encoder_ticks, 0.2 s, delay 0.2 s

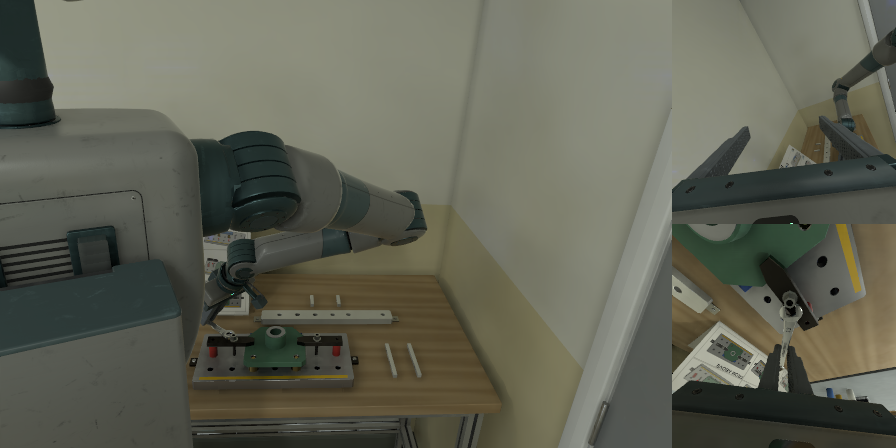R joints 43 61 -84 123 23 -51 55, 514 -262 94, 50 23 -84, -41 91 1, 12. L joints 49 17 -6 106 101 -82 133, 597 50 616, 4 -100 -7, -94 -1 -35, 128. Torso joints 931. Base. Camera -497 -53 805, 80 -44 -41, -46 -89 6
2535,2747,1096,3450,2310,1467,2679,12,2611,2243,1975,3257,3196,1117,3566,128,931,0,0,2048

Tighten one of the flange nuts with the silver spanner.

2525,2764,1095,3460,2303,1474,2680,0,2611,2243,1975,3257,3196,1117,3566,128,931,0,0,2048
